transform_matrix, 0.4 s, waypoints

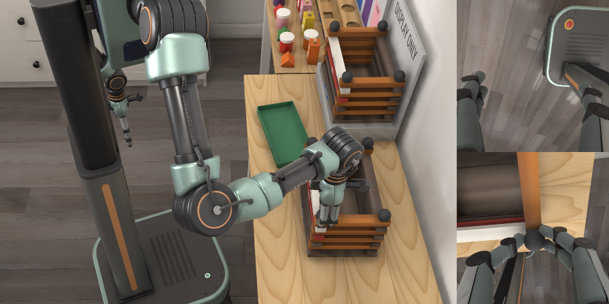R 349 -415 979, 0 0 -100, -38 -93 0, 21, tips 0 -20 146, 12 17 147, -12 20 147. L 0 300 677, 0 0 -100, 0 -100 0, 126, tips 0 75 145, 12 -74 147, -12 -74 147. Base. Camera -116 -985 2044, 23 59 -77, 93 -36 1
right matrix: 0.926 -0.377 -0.002 0.349 -0.377 -0.926 -0.004 -0.415 -0.001 0.004 -1.000 0.979; gripper: 0.021; thumb: 0.000 -0.020 0.146; index: 0.012 0.017 0.147; middle: -0.012 0.020 0.147
left matrix: 1.000 0.000 -0.002 0.000 0.000 -1.000 0.002 0.300 -0.002 -0.002 -1.000 0.677; gripper: 0.126; thumb: 0.000 0.075 0.145; index: 0.012 -0.074 0.147; middle: -0.012 -0.074 0.147
base: 0.000 0.000 0.000

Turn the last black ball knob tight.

right matrix: 0.923 -0.385 -0.003 0.348 -0.385 -0.923 -0.002 -0.415 -0.002 0.003 -1.000 0.979; gripper: 0.037; thumb: 0.000 -0.027 0.146; index: 0.012 0.027 0.147; middle: -0.012 0.027 0.147
left matrix: 1.000 0.000 -0.001 0.000 0.000 -1.000 0.002 0.300 -0.001 -0.002 -1.000 0.677
